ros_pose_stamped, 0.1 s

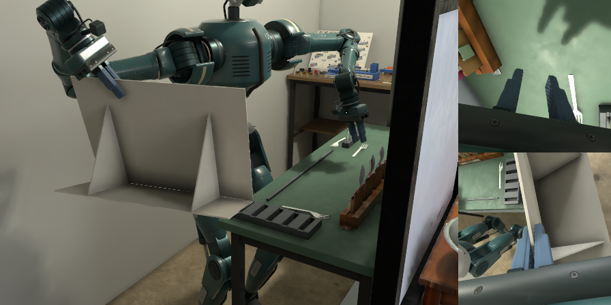R 259 -557 392, 37 46 -81, 47 -84 -26, 3. L 329 326 92, 30 11 -95, -93 26 -27, 32. Base. Camera 1196 -1065 623, -70 62 -34, 67 74 -1
right_pose: {position: {x: 0.2586, y: -0.5569, z: 0.3921}, orientation: {x: -0.929, y: -0.206, z: -0.240, w: 0.193}}
right_gripper: {position: 0.0029}
left_pose: {position: {x: 0.3291, y: 0.3258, z: 0.0921}, orientation: {x: -0.605, y: 0.780, z: -0.051, w: 0.154}}
left_gripper: {position: 0.0320}
base: {forward: 0.0000, left: 0.0000, turn_left: 0.000}

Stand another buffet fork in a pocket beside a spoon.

right_pose: {position: {x: 0.2587, y: -0.5567, z: 0.3932}, orientation: {x: -0.928, y: -0.206, z: -0.243, w: 0.194}}
right_gripper: {position: 0.0000}
left_pose: {position: {x: 0.3058, y: 0.3702, z: 0.0864}, orientation: {x: -0.653, y: 0.748, z: -0.065, w: 0.100}}
base: {forward: 0.0000, left: -0.0001, turn_left: 0.000}
